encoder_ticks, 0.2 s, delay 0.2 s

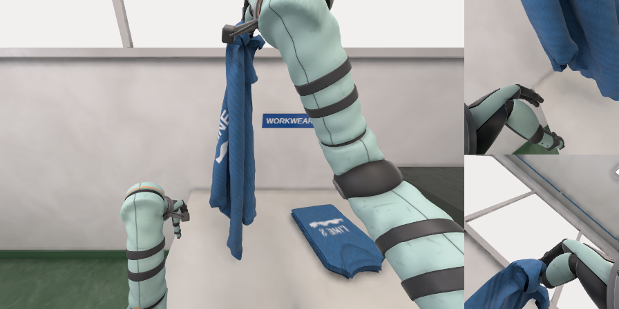R joints 99 24 -17 88 31 -87 62, 542 -35 845, 93 16 -32, 32 5 95, 1, tips 11 29 105, 18 42 106, 3 42 107. L joints 37 -9 7 123 57 -156 71, 466 159 323, 4 -10 -99, -100 -5 -3, 68, tips 13 1 105, 18 -79 106, 4 -80 105. Torso joints 358. Base. Head 0 22. Camera 103 -1 724, 91 0 -41, 0 -100 0
3180,2320,1849,3047,2396,1060,2750,1,11,29,105,18,42,106,3,42,107,2474,1951,2125,3444,2702,268,2859,68,13,1,105,18,-79,106,4,-80,105,358,0,0,2048,2047,2299

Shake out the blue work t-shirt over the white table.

3231,2284,1831,2981,2327,952,2801,0,20,72,77,13,12,85,6,23,94,2385,2032,2070,3515,2736,422,2964,44,13,-12,104,18,-71,105,4,-73,105,358,0,0,2048,2046,2300
